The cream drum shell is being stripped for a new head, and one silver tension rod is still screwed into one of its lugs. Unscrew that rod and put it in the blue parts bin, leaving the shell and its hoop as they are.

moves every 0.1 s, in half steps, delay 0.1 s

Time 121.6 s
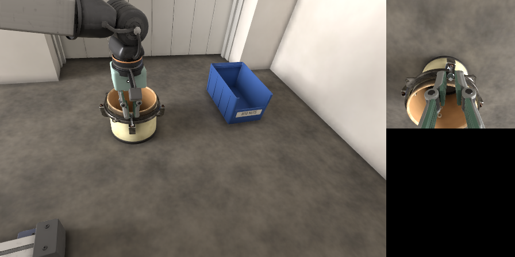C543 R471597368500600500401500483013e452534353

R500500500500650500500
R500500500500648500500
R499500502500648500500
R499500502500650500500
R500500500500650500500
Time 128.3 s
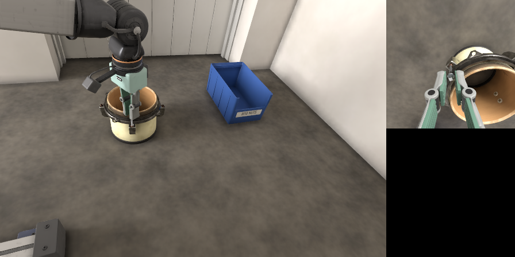C543 R471597368500600500438500578013e452533353

R500500500500650500500
R500500500500650500500
R500500500500650500500
R500500500500650500500
R500500500500650500500
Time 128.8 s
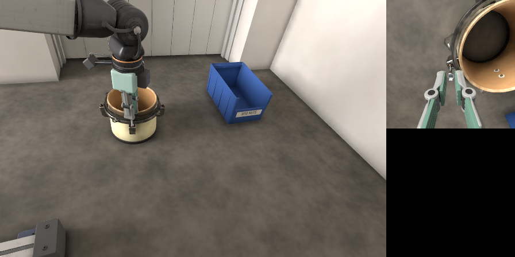C543 R471597368500600500539500592013e452534353

R500500500500650500500
R500500500500648500500
R500500500500648500500
R500500500501650498500
R500500500501624498487
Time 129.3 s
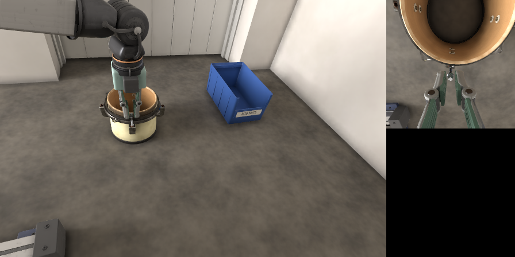C543 R471597368500600500599500510013e453534353

R500500500500578500500
R500500500500536500500
hold
hold
hold
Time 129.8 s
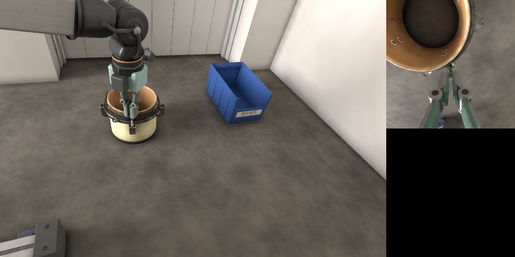C543 R471597368500600500594500465005e452534353

R500500500500474500500
R500500500500430500500
R500500500500388500500
R500500500500364500500
R500500500500354500500
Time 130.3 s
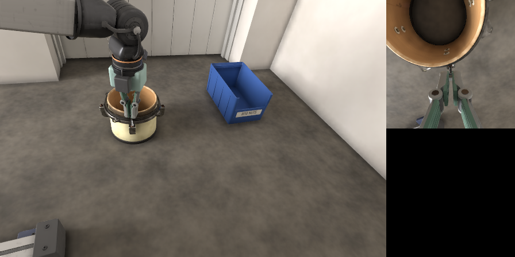C543 R471597368500600500600500506005e452534353

R500500500500350500500
R500500500500350500500
R500500500500350500500
R500500500500350500500
R500500500500350500500
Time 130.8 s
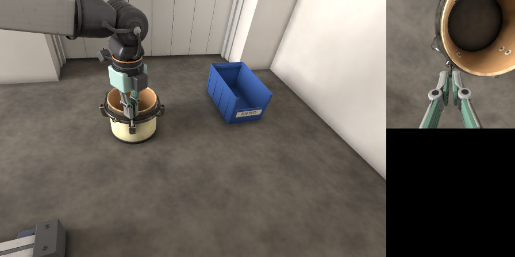C543 R471597368500600500533500594005e452534353

R500500500500350500500
R500500500500352500500
R500500500500352500500
R500500500500350500500
R500500500501350498500
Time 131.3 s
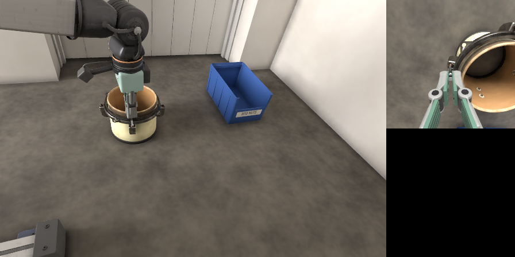C543 R471597368500600500442500581005e453533353

R500500500501350498500
R500500500501350498500
R500500500500350500500
R500498500500350500500
R500498500500350500500
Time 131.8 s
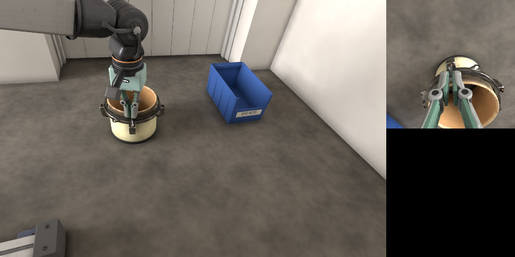C543 R471597368500600500401500488005e453533353

R500498500500350500500
R500498500501352498500
R500496500501376498500
R500496500501422498500
hold
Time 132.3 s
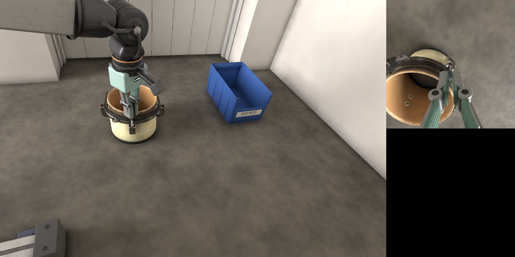C543 R471597368500600500457500410005e452533353

R500496500500488500500
hold
R500498500
hold
R500498500500500500510
R500498500500500500507
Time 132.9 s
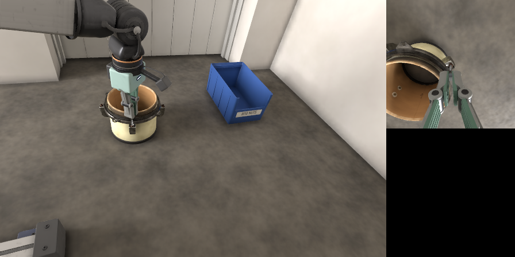C543 R471597368500600500466500406005e452533353

hold
hold
R500500500500508500500
R500500500500548500500
R500500500500594500500
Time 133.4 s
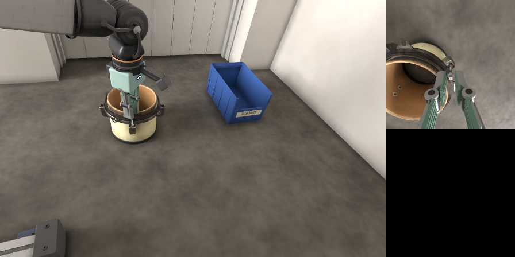C543 R471597368500600500459500409013e452533353

R500500500500628500500
R500502500500642500500
R500502500500648500500
R500502500500650500500
R500500500500650500500
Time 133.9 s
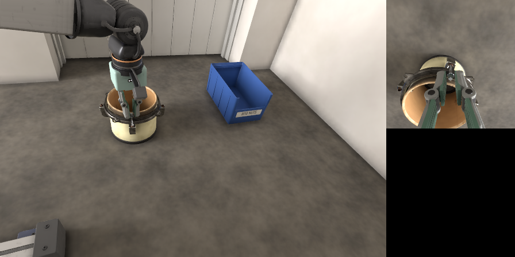C543 R471597368500600500404500473013e452533353

R500500500500650500500
R500500500500650500500
R500500500500650500500
R500500500500648500500
R500500500502648501500
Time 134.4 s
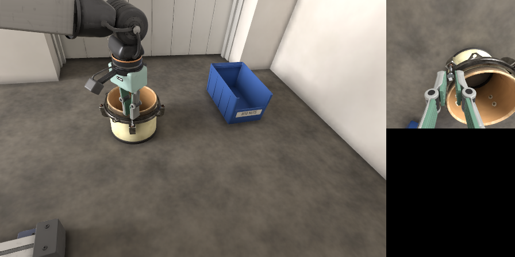C543 R471597368500600500430500572013e452533353

R500500500502650501500
R500500500502650501500
R500500500500650500500
R500500500500650500500
R500500500500650500500
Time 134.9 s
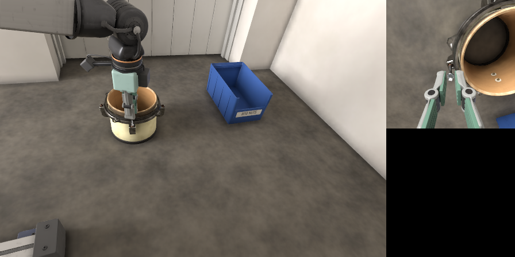C543 R471597368500600500529500596013e452533353

R500500500500650500500
R500500500500648500500
R500500500500648500500
R499500502500650500500
R500500500500642500487
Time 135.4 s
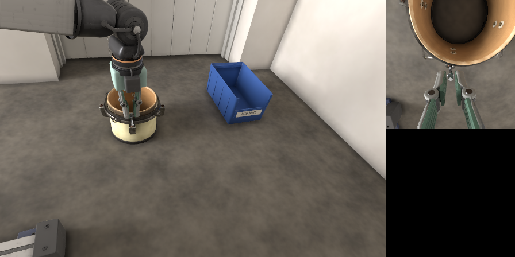C543 R471597368500600500598500521013e452533353

R500500500500602500500
R500500500500556500500
hold
R500500500500498500500
R500500500500454500500
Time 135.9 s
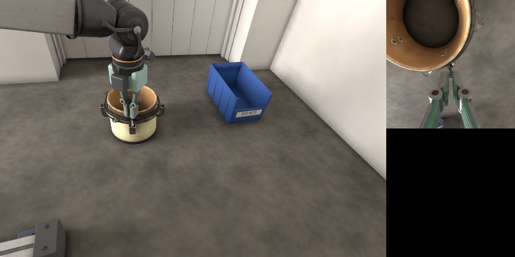C543 R471597368500600500594500466005e452533353

R500500500500408500500
R500500500500372500500
R500500500500358500500
R500500500500352500500
R500500500500350500500
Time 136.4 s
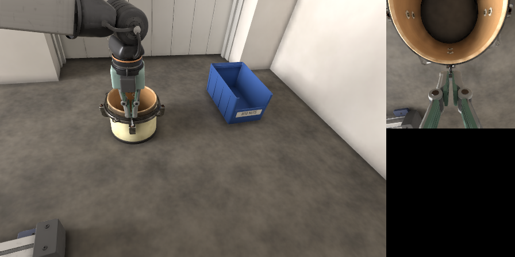C543 R471597368500600500593500536005e452533353

R500500500500350500500
R500500500500350500500
R500500500500350500500
R500500500500350500500
R500500500500352500500
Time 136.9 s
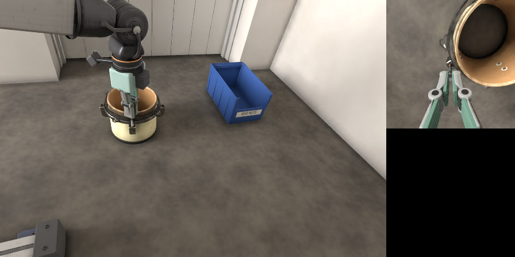C543 R471597368500600500502500600005e452533353

R500500500500352500500
R500500500500350500500
R500500500500350500500
R500500500500350500500
R500500500500350500500
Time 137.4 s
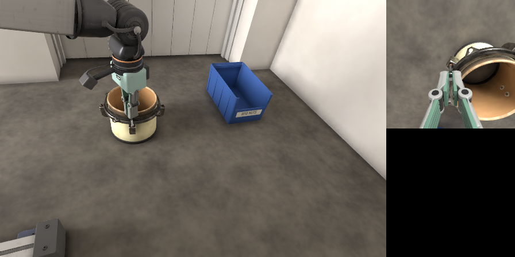C543 R471597368500600500413500550005e453533353

R500500500501350498500
R499500502501350498500
R499500502500350500500
R500498500500350500500
R500498500500350500500
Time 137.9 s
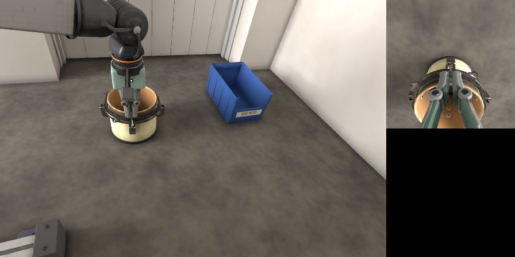C543 R471597368500600500410500457005e452533353

R500498500500358500500
R500498500500398500500
hold
hold
hold
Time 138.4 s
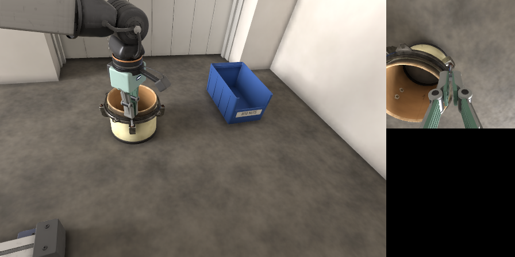C543 R471597368500600500464500407005e452533353

hold
hold
R500498500500500500510
R500498500500500500507
hold
hold
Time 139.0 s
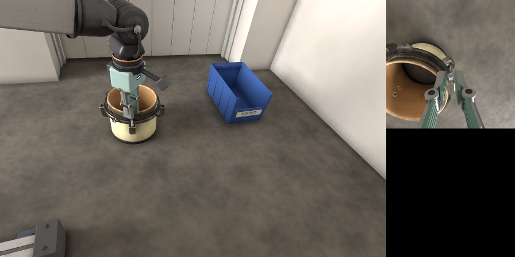C543 R471596368500600500465500406013e452533353

R500500500500526500500
R500500500500570500500
R500500500500612500500
R500500500500636500500
R500502500500646500500
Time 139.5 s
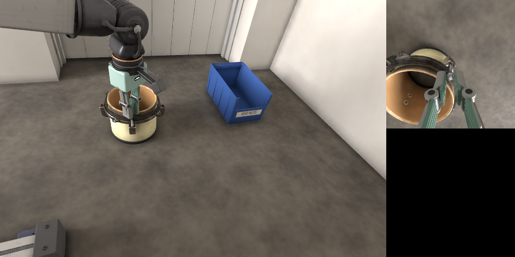C543 R471596368500600500431500428013e453533353

R500502500500650500500
R500502500500650500500
R500500500500650500500
R500500500500650500500
R500500500500650500500
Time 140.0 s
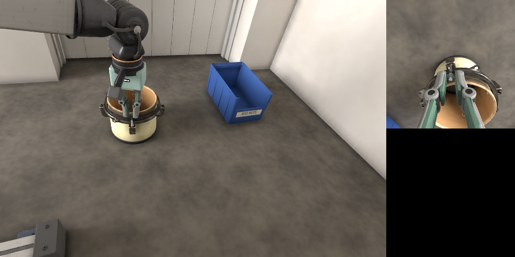C543 R471597368500600500403500526013e452533353

R500500500500648500500
R500500500500648500500
R500500500500650500500
R500500500500650500500
R500500500500650500500
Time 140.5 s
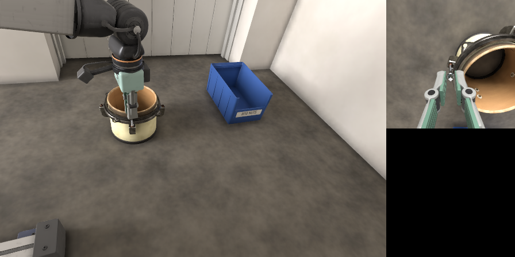C543 R471597368500600500476500597013e452533353

R500500500500650500500
R500500500500650500500
R500500500500650500500
R500500500500650500500
R500500500500648500500
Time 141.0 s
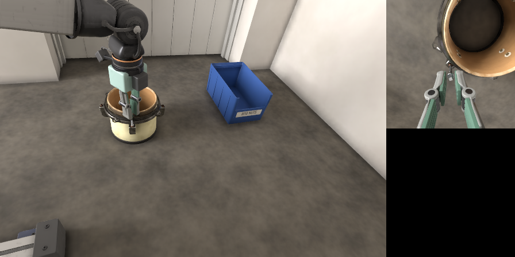C543 R471597368500600500574500567013e452533353

R500500500500648500500
R500500500500650500500
R500500500500624500487
R500500500500578500500
R500500500500536500500
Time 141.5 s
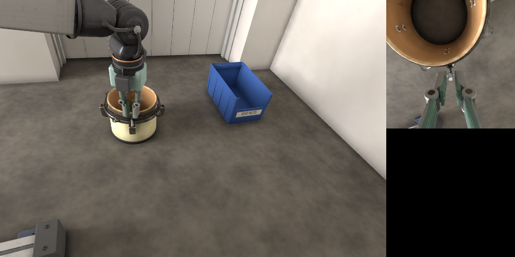C543 R471597368500600500596500470012e452533353

hold
hold
hold
R500500500500474500500
R500500500500430500500
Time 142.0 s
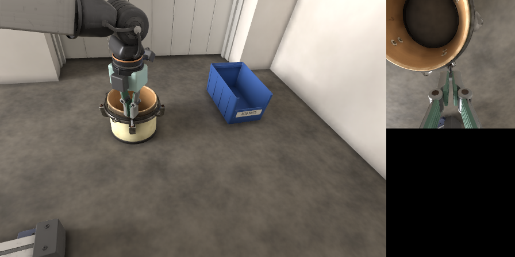C543 R471597368500600500594500466005e453533353

R500500500500388500500
R500500500500364500500
R500500500500354500500
R500500500500350500500
R500500500500350500500
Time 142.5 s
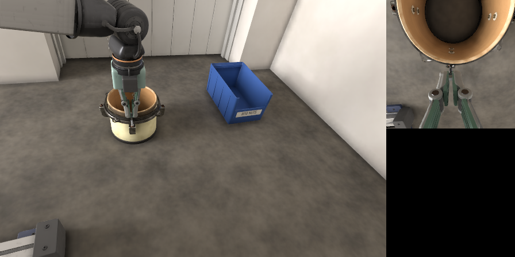C543 R471597368500600500589500546005e452533353

R500500500500350500500
R500500500500350500500
R500500500500350500500
R500500500500350500500
R500500500500352500500
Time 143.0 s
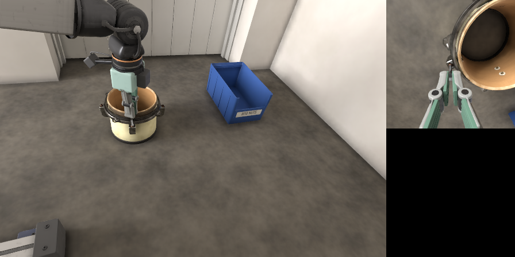C543 R471597368500600500502500600005e452533353

R500500500500352500500
R500500500500350500500
R500500500500350500500
R500500500500350500500
R500500500500350500500
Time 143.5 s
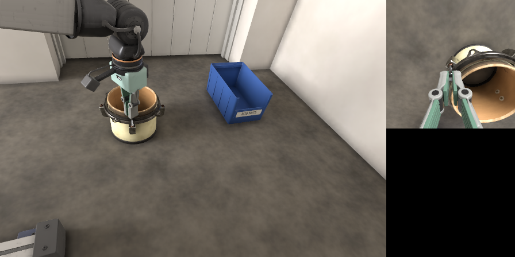C543 R471597368500600500408500540005e452533353

R500500500500350500500
R500500500500350500500
R500498500500350500500
R500498500501350498500
R500498500501352498500
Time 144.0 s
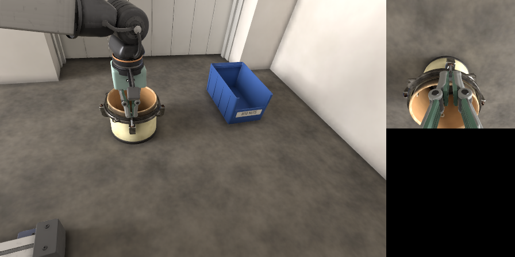C543 R471597368500600500415500447005e453533353

R500498500500376500500
R500498500500422500500
hold
hold
hold
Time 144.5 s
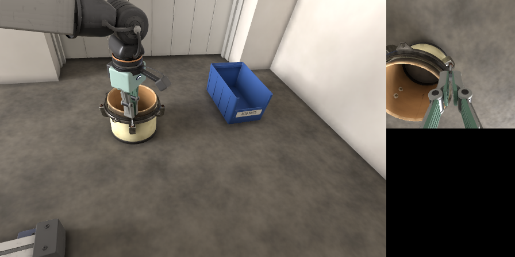C543 R471597368500600500465500406005e452533353

hold
R499498502500500500510
R499498502500500500507
hold
R500500500
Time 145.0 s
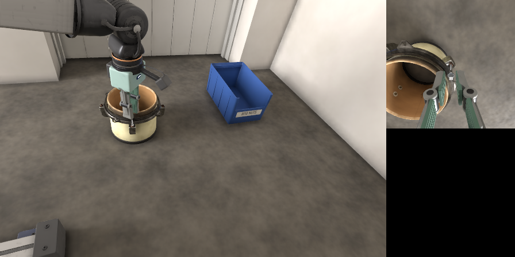C543 R471596369500600500465500406014e452533353

R500500500500508500500
R500500500500548500500
R500500500500592500500
R500500500500628500500
R500502500500642500500
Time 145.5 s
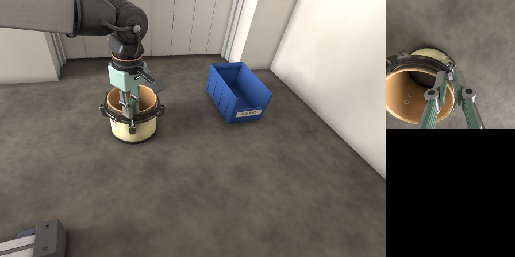C543 R471596369500600500431500428013e452533353

R500502500500648500500
R500502500500648500500
R500500500500650500500
R500500500500650500500
R500500500500650500500
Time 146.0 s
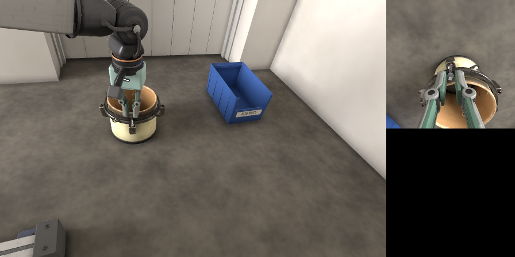C543 R471597368500600500403500526013e452533353

R500500500500650500500
R500500500500650500500
R500500500500650500500
R500500500500648500500
R500500500500648500500
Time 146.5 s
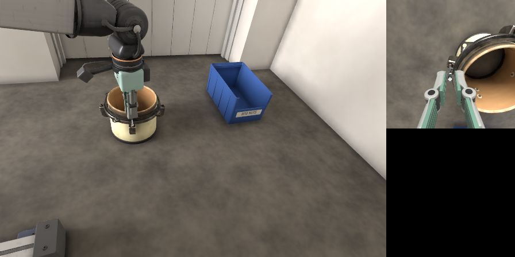C543 R471597369500600500476500597013e452533353

R500500500500650500500
R500500500500650500500
R500500500500650500500
R500500500500650500500
R500500500501650498500
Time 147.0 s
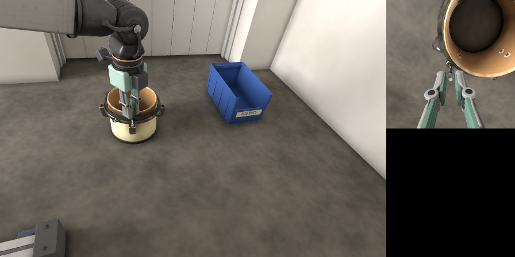C543 R471597369500600500574500567013e452533353

R500500500501650498500
R500500500500650500500
R500500500500642500487
R500500500500602500500
hold
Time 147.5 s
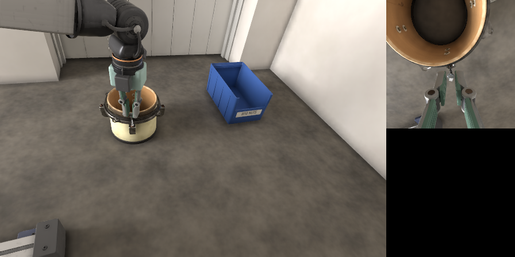C543 R471597368500600500597500474005e452533353

R500500500
R500500500500498500500
R500500500500454500500
R500500500500408500500
R500500500500372500500
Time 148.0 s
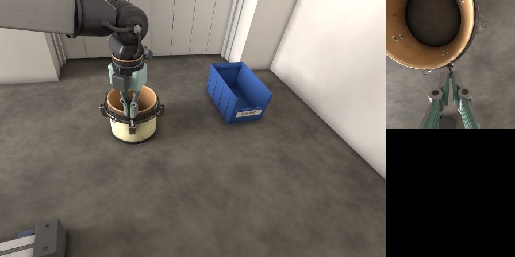C543 R471597368500600500599500487005e452533353

R500500500500358500500
R500500500500352500500
R500500500500350500500
R500500500500350500500
R500500500500350500500
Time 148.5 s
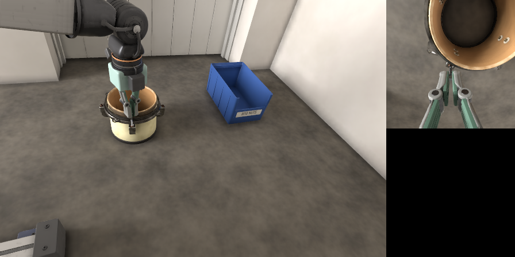C543 R471597368500600500561500579005e452533353

R500500500500350500500
R502500501500350500500
R502500501500352500500
R502500501500352500500
R502500501500350500500
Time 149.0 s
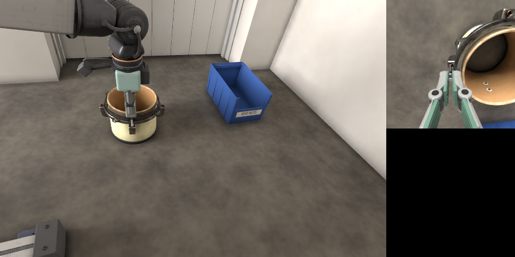C543 R471597368500600500461500592005e452533353

R500500500501350498500
R500500500501350498500
R500500500501350498500
R499500502500350500500
R499500502500350500500
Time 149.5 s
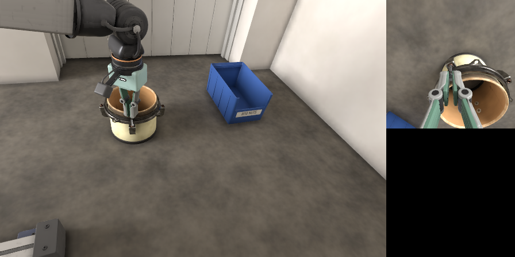C543 R471596368500600500400500509005e452533353

R499500502500350500500
R500498500500350500500
R500498500500350500500
R500498500500358500500
R500498500500398500500
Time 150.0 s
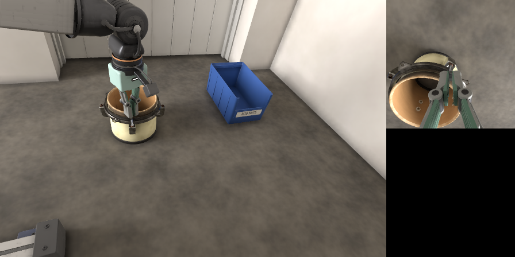C543 R471596368500600500444500417005e452533353

hold
hold
hold
hold
hold
R500498500500500500510
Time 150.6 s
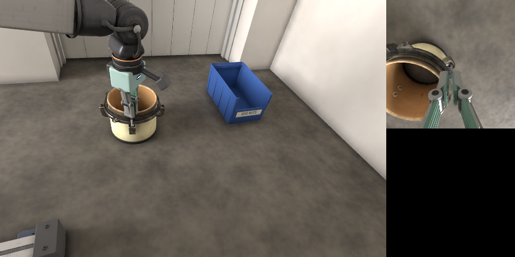C543 R471596368500600500465500406005e452533353

R500498500500500500507
hold
hold
R500500500500526500500
R500500500500570500500
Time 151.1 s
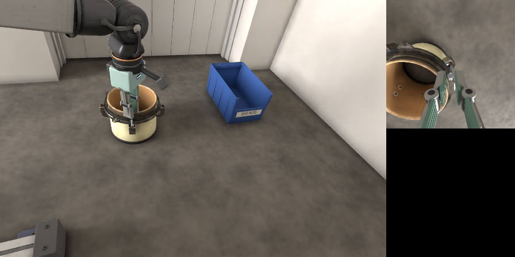C543 R471596368500600500462500407013e452533353

R500500500500612500500
R500502500500636500500
R500502500500646500500
R500502500500650500500
R500500500500650500500
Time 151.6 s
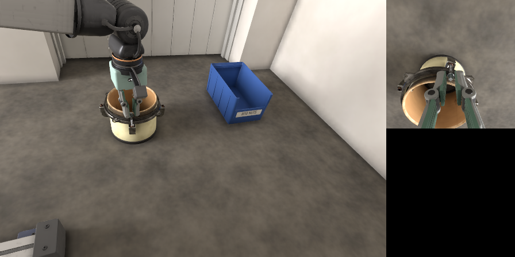C543 R471596368500600500404500473013e452533353

R500500500500650500500
R500500500500650500500
R500500500500650500500
R500500500500648500500
R500500500500648500500
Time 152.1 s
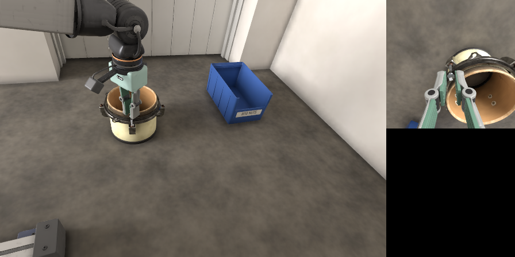C543 R471596368500600500430500571013e452533353

R500500500500650500500
R500500500500650500500
R500500500500650500500
R500500500500650500500
R500500500500650500500
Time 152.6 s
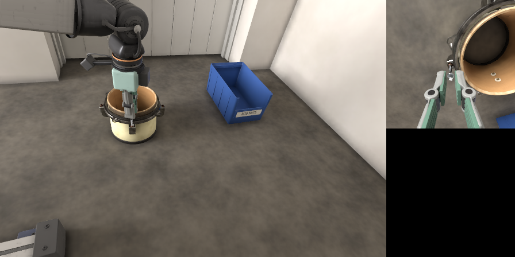C543 R471596368500600500529500596013e452533353

R500500500500650500500
R500500500500650500500
R500500500500648500500
R500500500500648500500
R500500500500650500500
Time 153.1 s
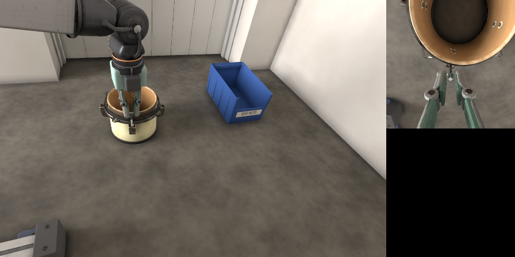C543 R471596368500600500598500521013e453533353

R500500500500624500487
R500500500501578498500
R500500500501536498500
hold
hold
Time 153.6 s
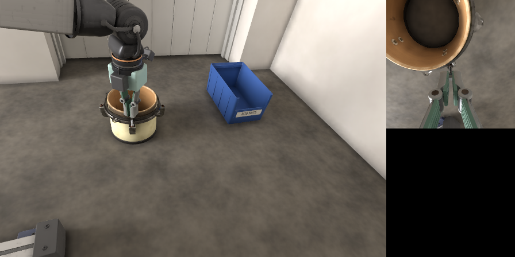C543 R471596368500600500594500466005e452533353

hold
R500500500500474500500
R500500500500430500500
R500500500500388500500
R500500500500364500500
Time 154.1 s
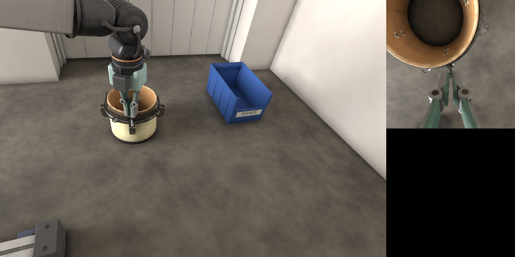C543 R471596368500600500600500496005e452533353

R500500500500354500500
R500500500500350500500
R500500500500350500500
R500500500500350500500
R500500500500350500500
